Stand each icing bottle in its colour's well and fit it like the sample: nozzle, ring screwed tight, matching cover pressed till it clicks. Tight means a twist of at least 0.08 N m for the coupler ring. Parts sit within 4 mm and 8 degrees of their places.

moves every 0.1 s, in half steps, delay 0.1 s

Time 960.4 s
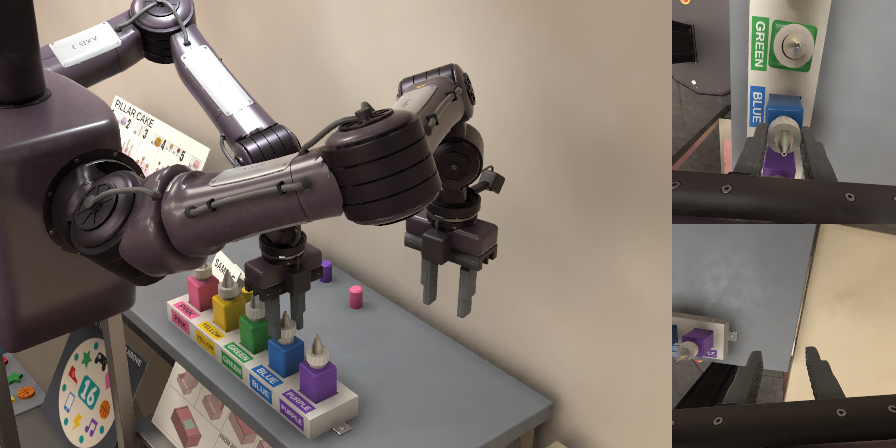C527 R539672515500600500579500439042e512591448 L483705551500600500584500554032e438599597

L497502501500612500500
L497502501500612500500
L496502499500610500500e503470469
L496502499500610500500e504484478
L496502500500612500500e502500494
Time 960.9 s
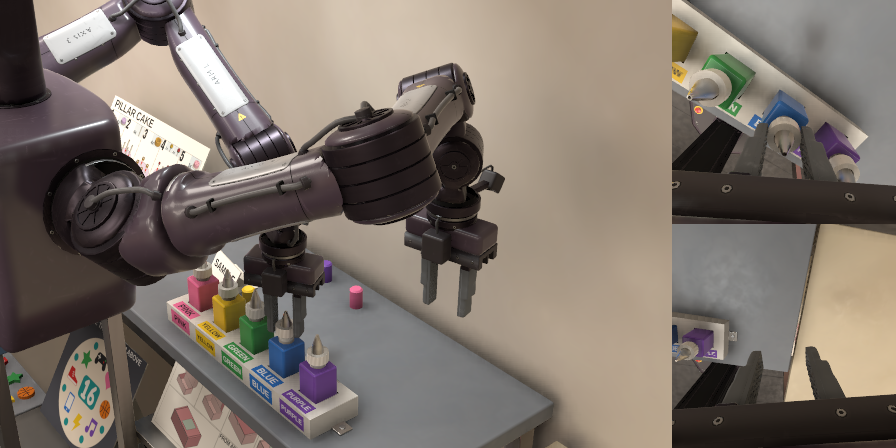C527 R539672515500600500579500439042e512591448 L483705551500600500589500455032e438590591

L497502501500612500500e502500494
L497502501500612500500e504502495
L498502499500610500500e504508500
L498502499500610500500e503504499
L498502499500612500500e503504499
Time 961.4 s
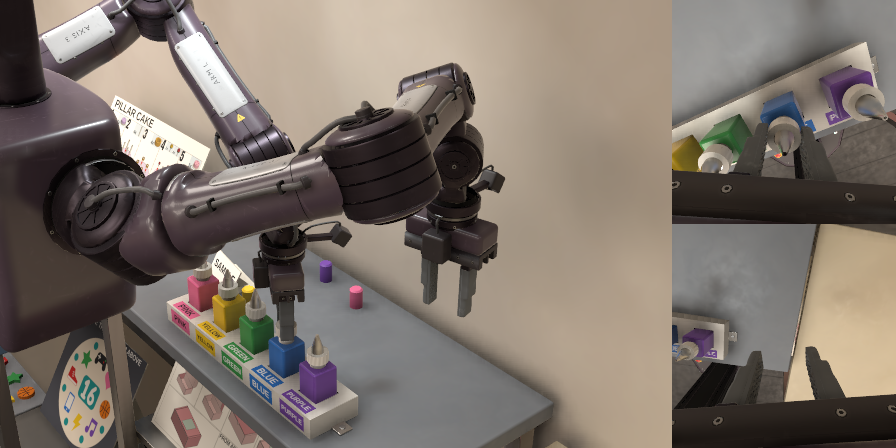C527 R539672515500600500579500439042e512591448 L483706551500600500505500400032e438589590

L498502499498612499500e501506503
L496504499498612499500e501500498
L496504500500612500500e502500494
L496502499500612500500e504506500
L498502499500610500500e503508503
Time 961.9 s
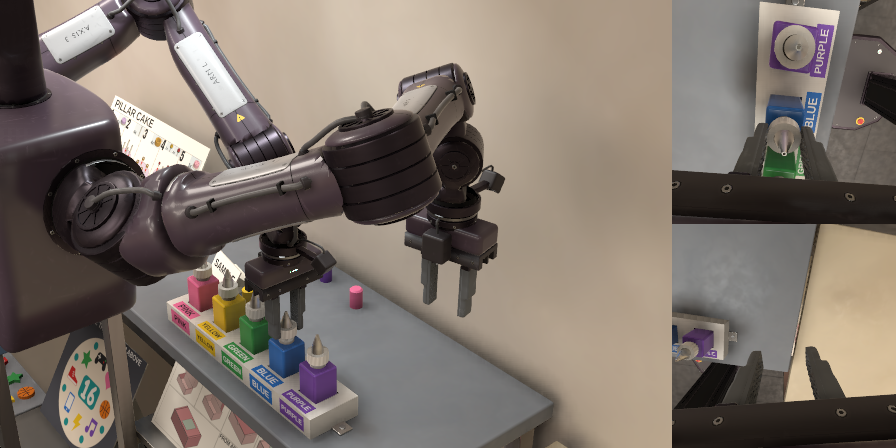C527 R539672515500600500579500439042e511591448 L483706551500600500416500446032e438588589

L498502499500610500500e503506499
L496502499500612500500e503504499
L496502499500608500514
L496502499500592500511
L496502499500572500500
